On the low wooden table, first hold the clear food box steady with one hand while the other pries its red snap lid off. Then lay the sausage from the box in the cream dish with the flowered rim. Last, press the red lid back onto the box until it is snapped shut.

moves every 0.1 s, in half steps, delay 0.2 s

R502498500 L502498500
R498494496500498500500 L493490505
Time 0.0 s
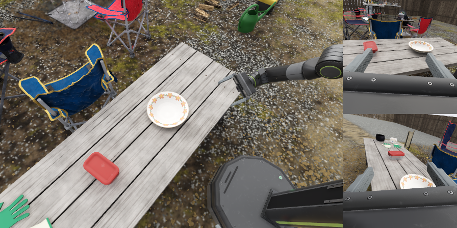C561 R569678373411507455455473585110e645615364 L531678235448507585586499552110e594610195

R491486493500496500500 L477478513498496498500
R485476490500492498500 L462462523496494497500
R480468486500490498500 L451448530496494497500
R475460481502488498500 L444440535496492497500
R469454480501486496500 L438438538496490497500
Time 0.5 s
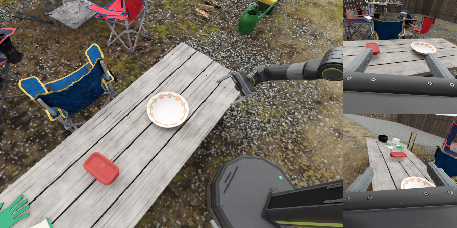C561 R566674372413508451451473583110e647616362 L524672239446510584584499554110e597608191

R465452478501484496500 L436436538496490497500
R463448476501482496500 L434434538495490495500
R463446476503482494500 L434436538495490495500
R463446476503484494500 L438438538496492497500
R463446476503484494500 L444440535496492497500
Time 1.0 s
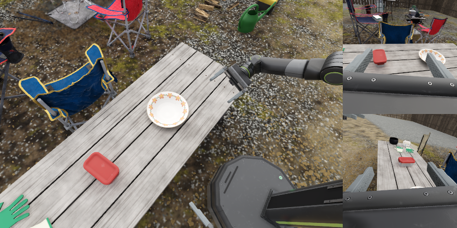C561 R555660365423514438436475573110e648617359 L504653251439517577578498562110e595604185

R463446476505482491500 L450446532496492497500
R463446476505482491500 L457456527496494497500
R463446476505484491500 L464464522498494498500
R465446476507484491500 L472468518498496498500
R465446476507484491500 L478472515498496498500
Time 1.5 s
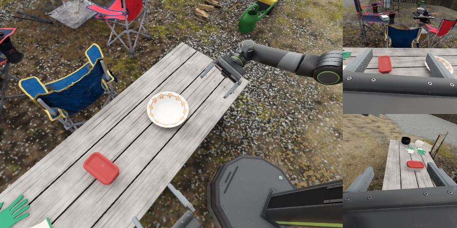C561 R545646359434522428425477562110e641616359 L491640259435522573575498567110e588604185

R465448478509484491500 L481476512
R465448478509486491500 L483478512500498498500
R463446478509486491500 L483478512500498498500
R463446480511486489500 L483480510498496498500
R463448480511488489500 L483482510
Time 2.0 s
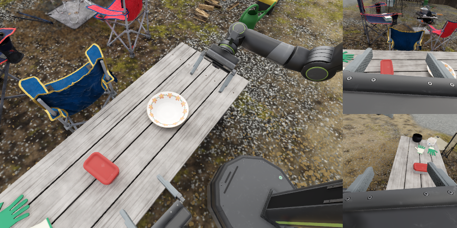C561 R534632353448534421415481548110e628613359 L484633263433524571572498569110e582604185

R465448478511488489500 L483480512498498500500
R465448478511490489500 L483478512498496498500
R463448480513490490500 L482476514
R463446480513490490500 L478472517498498498500
R466446482513492488500 L472470520498496498500
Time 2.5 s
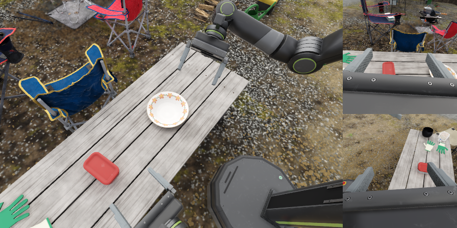C561 R522616346463549421407487535110e608602359 L478628267432526568570498571110e575604187

R466448482513492488500 L464462522498494496500
R464448482515492490500 L457454527496494497500
R463446480515494490500 L450444532496492497500
R463446480515494490500 L444438535495490495500
R464448482515496490500 L440436538495490495500
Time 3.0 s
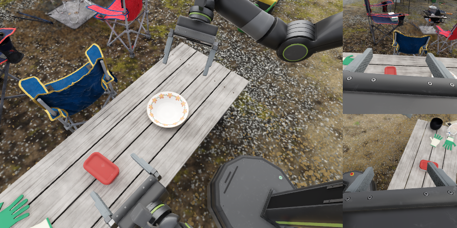C561 R511602341475562426404494526110e591588359 L467617274429531563566499575110e563604193

R466448484515496492500 L438434540496492497500
R468450484513496492500 L438434538494492497500
R472454483511498493500 L442436537493490495500
R478462489511500495500 L452446532496492497500
R483470492508500497500 L465458524498494498500
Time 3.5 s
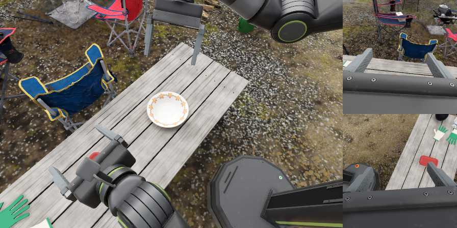C561 R501590337484573433403499522110e580573357 L450601283426537556560500580110e546601204

R491480493504500500500 L482472514
R501490496502500500500
R506498499
L504498500
hold
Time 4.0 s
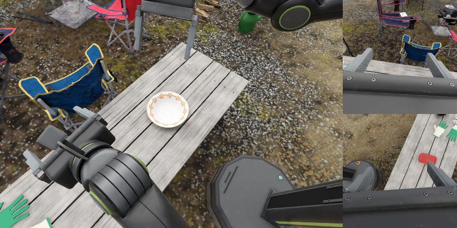C561 R497584335486577437402500522110e575563356 L443593288424539553557500582110e536598213

hold
hold
R508496501 L506496501
hold
hold
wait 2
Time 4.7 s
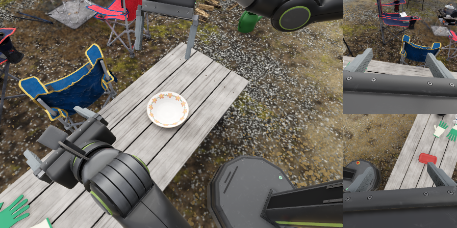C561 R498584335486577437402500522110e575563356 L443593288424539553557500582110e536598213

R506502499 L502500502
R506506499e498500502 L504506501e495508509
R506512499e496508502 L504512500e495516507
R504518501e496512502 L504520500e495522507
R504524501e496518502 L502524500e495526507
R504532500e496524502 L502530500e495532507
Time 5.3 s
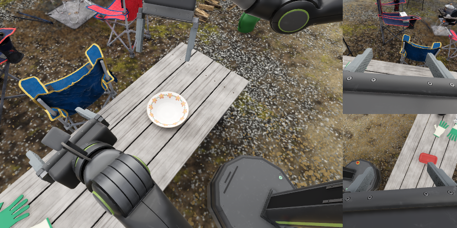C561 R498587335486577437402500522110e575567356 L443596288424539553557500582110e536601213

R506538499e496530500 L504536500e497538506
R506542499e498534500 L504542501e499542508
R504548500e498536500 L504546501e501544508
R504546500e498534500 L504546500e499542508
R504540501e496532502 L502540500e497540506
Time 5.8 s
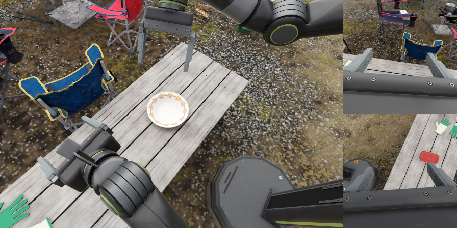C561 R498598335486577437402500522110e575578356 L443607288424539553557500582110e537612214

R504538501e496532502 L502536502e495540507
R506536499e496532502 L504536501e495540507
R506536499e496532500 L504536500e497540506
R504538500e496532500 L504538500e497540506
R504540500e496532502 L504538500e497540506
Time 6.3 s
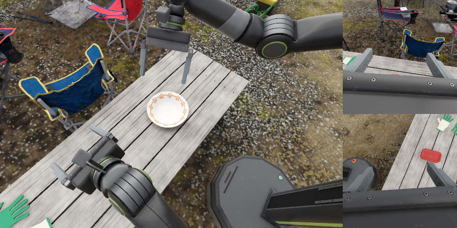C561 R498610335486577437402500522110e575589356 L443619288424539553557500582110e537624214

R504536500e496530502 L502536500e495538507
R504538501e496532502 L502538500e497540506
R504542501e498534502 L504540501e497542506
R504540500e498534502 L504538501e497540506
R506536499e496532500 L502534500e495538507
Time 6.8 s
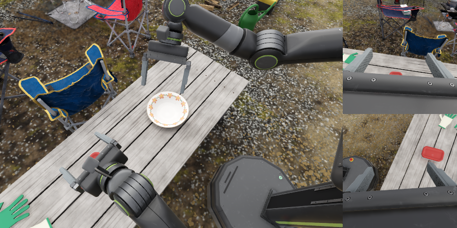C561 R498622335486577437402500522110e575601356 L443631288424539553557500582110e537636214

R506534499e496532502 L502534500e495538507
R504538500e498532502 L504538500e497540506
R504540501e496532502 L504538501e499540506
R504538501e498532502 L502538502e497540506
R504536500e496532502 L502536500e497540506
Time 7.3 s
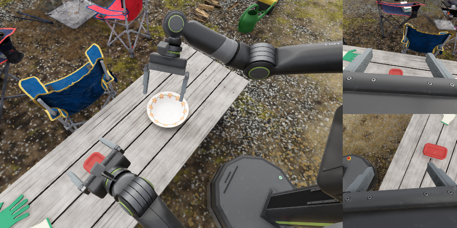C561 R498633335486577437402500522110e575612356 L443642288424539553557500582110e537647214

R504538500e496534500 L504538500e497540504
R504538500e498534500 L504538500e497540506
R504540500e498534500 L502540500e499540506
R504538500e498532500 L502538502e497540506
R504536500e496532502 L504536501e497540506
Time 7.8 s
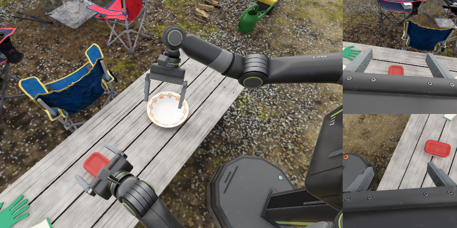C561 R498644335486577437402500522110e575623356 L443653288424539553557500582110e537658214

R504538500e496534502 L504536500e497540504
R504540501e498534502 L502538500e497540504
R504540501e498534502 L502540500e497540506
R504540500e498534500 L502538500e497540506
R504538500e498534500 L502538500e497540506
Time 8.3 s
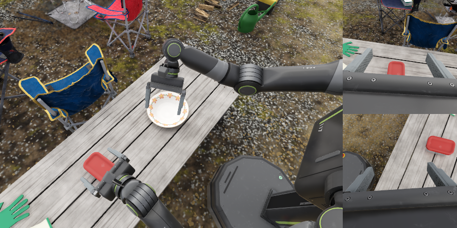C561 R498656335486577437402500522110e575635356 L443665288424539553557500582110e537669214

R504536500e498532500 L502536500e497540506
R504534500e496532502 L504534501e497538504
R504536500e498532502 L504534501e497538504
R504536501e498532502 L502536500e497538504
R504538501e498532502 L502538500e497538504
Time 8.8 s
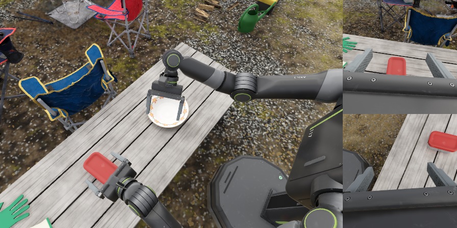C561 R498667335486577437402500522110e575646356 L443676288424539553557500582110e537681214

R504538500e498532500 L502536500e497538504
R504536500e498532500 L502536500e497538506
R502534500e498532500 L502534500e497538504
R502532500e496532502 L504532501e495538505
R504528500e496530502 L502526502e492536503
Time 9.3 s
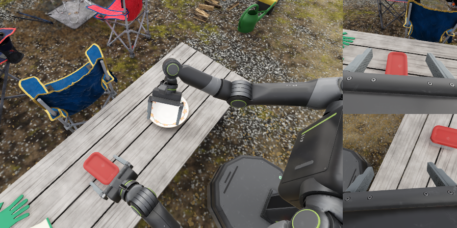C561 R498678335486577437402500522110e575657356 L443687288424539553557500582110e537691214

R504520500e496522502 L502518500e494526503
R504512500e498510502 L502512500e497516504
R504506501e498502500 L502506500e499510506
R504504501
hold
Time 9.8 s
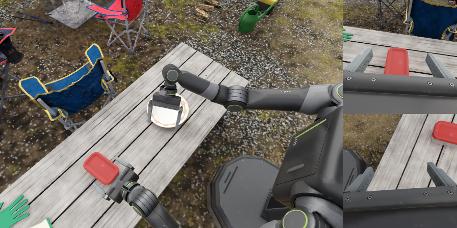C561 R498683335486577437402500522110e575663356 L443693288424539553557500582110e536697214

hold
R502502500 L504502500
R502510500e498504500 L504510500e499512506
R504522500e498520500 L502522502e497526506
R504536500e498534500 L500536502e497538506
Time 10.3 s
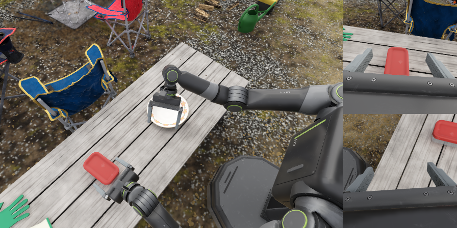C561 R498685335486577437402500522110e575663356 L443694288424539553557500582110e536698214

R502546500e498540500 L502546500e501544506
R502552500e500542500 L502550500e503546506
R504548500e500540500 L502546500e501544506
R504540500e498536500 L502540500e499542504
R504538500e498536500 L504538500e499542504
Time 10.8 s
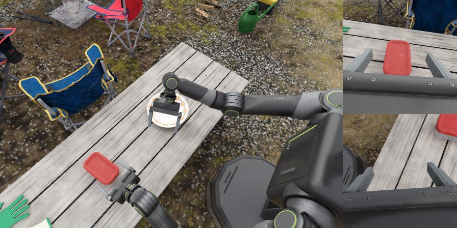C561 R498697335486576437402500522110e575673356 L443706288424539553557500582110e536708214

R504536500e498534500 L502536500e497540504
R504536500e498534500 L502534500e497538504
R502536500e498532500 L502534500e497538504
R502536502e498534502 L502536502e499540504
R502530502e496532502 L502532502e495538505
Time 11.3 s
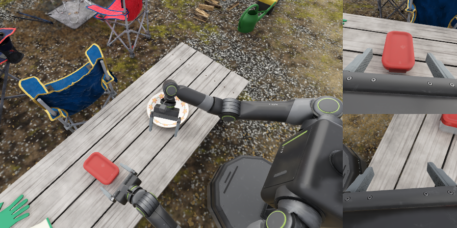C561 R498709335486577437402500522110e575687356 L443718288424539553557500582110e537722214

R504518500e496522502 L502518500e492528503
hold
hold
hold
hold
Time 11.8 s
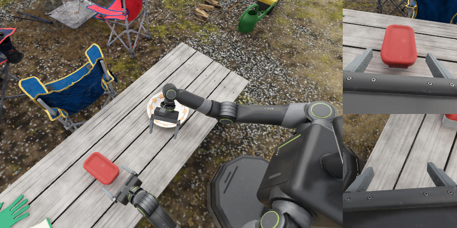C561 R498714335486577437402500522110e575693356 L443723288424539553557500582110e536728214

hold
L504516500
L504534500
L499546504
L491550507498498500500
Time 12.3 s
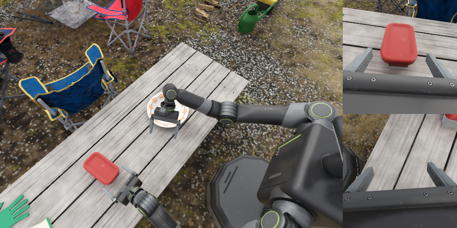C561 R498714335486577437402500522110e575693356 L444727288424539553557500582110e538729214

L483548512
L480542517500500500500
L478534517
L476526517
L476516517
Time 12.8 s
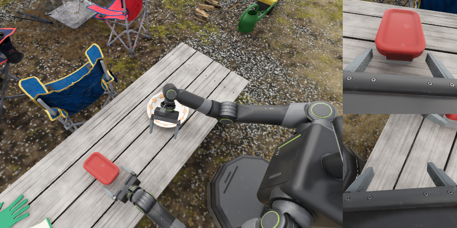C561 R498714335486577437402500522110e575693356 L439739291424539552557500583110e539732220

L480510515
L483506512
L489504509
L495500505
hold
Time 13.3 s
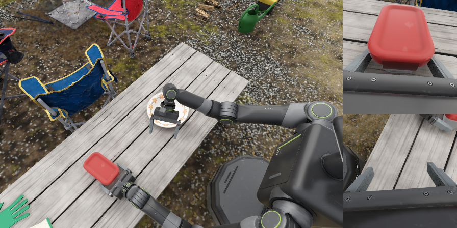C561 R498714335486577437402500522110e575693356 L433743296424539552557500582110e536731228

L502498500
L502498500500500500461
hold
hold
hold
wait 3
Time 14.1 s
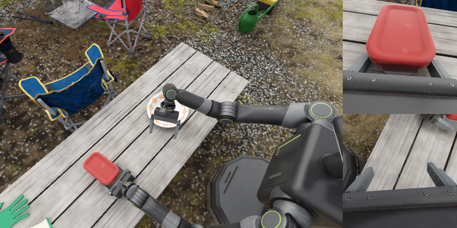C561 R498714335486577437402500522110e575693356 L433744296424539552557500582094e536731228

hold
hold
L502498500500500500492
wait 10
L502486498
L502474500
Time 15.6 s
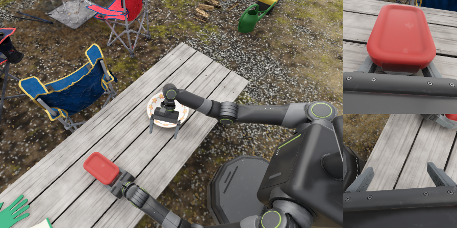C561 R498714335486577437402500522110e575693356 L433744296424539552557500582078e536731228

L506464503500504502500
L517464508500508502500
L532472514500518502500
L545482521502526500500
L555490523502532500500
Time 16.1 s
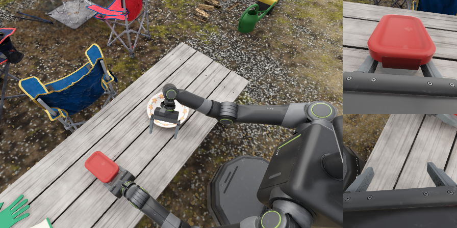C561 R498714335486577437402500522110e575693356 L435737297427539555560500580078e535730226

L562494527500536502500
L566496528500536502500
L566496528500536500500
L566496526500538500500
L565496524502538502500
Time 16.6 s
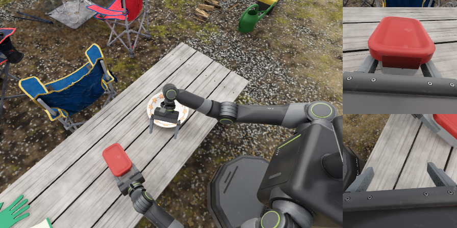C561 R498714335486577437402500522110e575693356 L453736304451540577584500554077e538731220

L567496524502536502500
L568498526500536500500
L568498526500538500500
L567496524500538500500
L567496522500536500500
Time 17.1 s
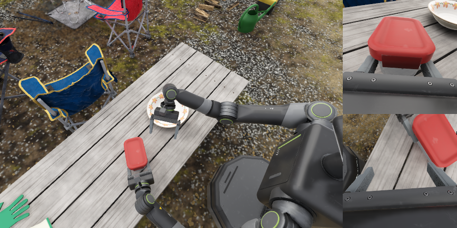C561 R498714335486577437402500522110e575693356 L471736311481539590598500521077e539731219

L567498522500536500500
L565500520500536500500
L561502519502534500500
L548508514502526500500
L533516510500518500500
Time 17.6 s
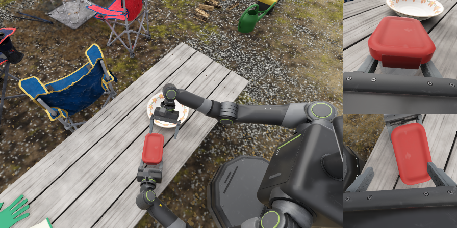C561 R498714335486577437402500522110e575693356 L488736316510539591599500489077e539732222

L519524506
L506528501498504500500
L502522500
L502514500
L502506500
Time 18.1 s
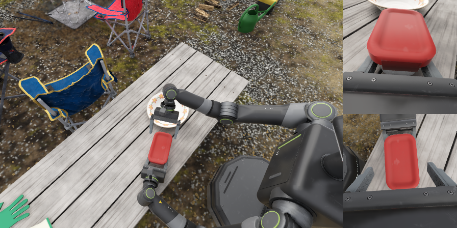C561 R498714335486577437402500522110e575693356 L494742318521539590597500477078e541735226

hold
hold
R499514490
R497532478
R496542468
R496546464
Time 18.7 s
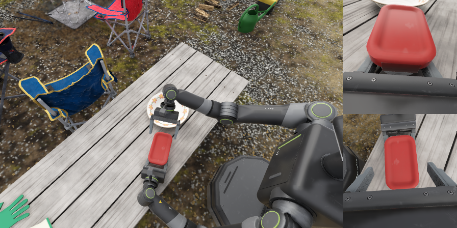C561 R498715334486576437402500522110e575693356 L494744318521539590597500477078e541735227

R496544464
R496540468
R496534470
R497530474
R500522480
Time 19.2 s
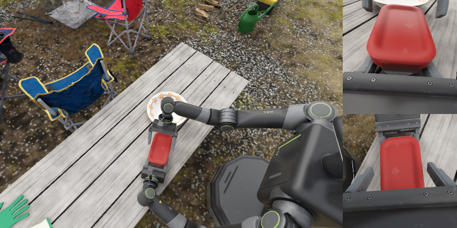C561 R496728325486576437402500522110e575697349 L494744318521539590597500477078e541735227

R501514488
R501506494
R502500498
hold
R504498500500500500481
